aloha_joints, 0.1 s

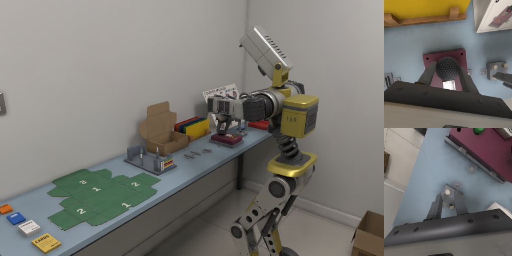R joints 76 65 -92 100 -99 77 -100, 424 -337 56, 0 0 -100, 70 72 0, 28. L joints 81 -17 -98 58 -112 70 62, 479 -180 80, 33 -11 -94, -33 -94 0, 55. Torso joints 396. Base. Camera -586 1397 727, 61 -73 -32, -77 -64 0
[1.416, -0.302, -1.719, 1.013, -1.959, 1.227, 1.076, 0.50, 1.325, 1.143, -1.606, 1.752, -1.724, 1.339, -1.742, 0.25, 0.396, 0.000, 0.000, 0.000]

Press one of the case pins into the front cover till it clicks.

[1.407, -0.303, -1.725, 1.009, -1.967, 1.217, 1.077, 0.41, 1.324, 1.143, -1.606, 1.752, -1.723, 1.339, -1.743, 0.25, 0.396, 0.000, 0.000, 0.000]
